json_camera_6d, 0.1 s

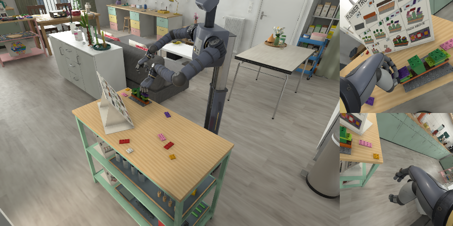R -250 -381 1897, -2 82 57, -98 10 -17, 48, tips 15 15 124, 24 78 125, 6 78 125, -10 40 66, -21 39 60. L -195 -154 1610, -7 78 62, 69 -41 60, 0, tips 18 -42 106, 19 -53 107, 7 -44 69, -10 -40 61, -21 -39 55. Base. Camera 893, 3 -82 -57
{"right": {"position": [-0.250, -0.381, 1.897], "rotation": [0.196, 0.564, -0.802, -0.980, 0.096, -0.172], "gripper": 0.048, "thumb": [0.015, 0.015, 0.124], "index": [0.024, 0.078, 0.125], "middle": [0.006, 0.078, 0.125], "ring": [-0.010, 0.040, 0.066], "little": [-0.021, 0.039, 0.060]}, "left": {"position": [-0.195, -0.154, 1.610], "rotation": [-0.724, -0.466, 0.509, 0.687, -0.412, 0.599], "gripper": 0.000, "thumb": [0.018, -0.042, 0.106], "index": [0.019, -0.053, 0.107], "middle": [0.007, -0.044, 0.069], "ring": [-0.010, -0.040, 0.061], "little": [-0.021, -0.039, 0.055]}, "base": [0.000, 0.000, 0.000]}

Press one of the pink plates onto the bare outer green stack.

{"right": {"position": [-0.262, -0.359, 1.881], "rotation": [0.255, 0.557, -0.790, -0.967, 0.130, -0.220], "gripper": 0.048, "thumb": [0.015, 0.015, 0.124], "index": [0.023, 0.078, 0.125], "middle": [0.006, 0.078, 0.125], "ring": [-0.010, 0.040, 0.066], "little": [-0.021, 0.039, 0.060]}, "left": {"position": [-0.194, -0.161, 1.598], "rotation": [-0.701, -0.460, 0.545, 0.711, -0.398, 0.579], "gripper": 0.018, "thumb": [0.016, -0.021, 0.107], "index": [0.016, -0.074, 0.107], "middle": [0.007, -0.044, 0.072], "ring": [-0.010, -0.040, 0.065], "little": [-0.021, -0.038, 0.058]}, "base": [0.000, 0.000, 0.000]}
